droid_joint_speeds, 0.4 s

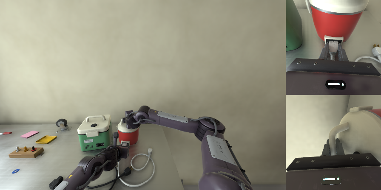R joints 106 74 -99 104 -45 -45 35, 656 -445 172, 84 -39 -38, -34 17 -92, 14. L joints 71 -13 -79 63 -26 -29 -103, 565 -346 44, 52 -70 -49, -80 -60 -1, 26. Torso joints 600. Camera 121 -70 512, 68 -69 -24, -71 -70 0

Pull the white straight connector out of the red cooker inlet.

[0.00, -0.01, 0.00, -0.01, 0.01, 0.01, -0.01, 1.00, -0.02, 0.08, 0.00, 0.13, -0.01, -0.04, 0.03, 1.00, 0.000]
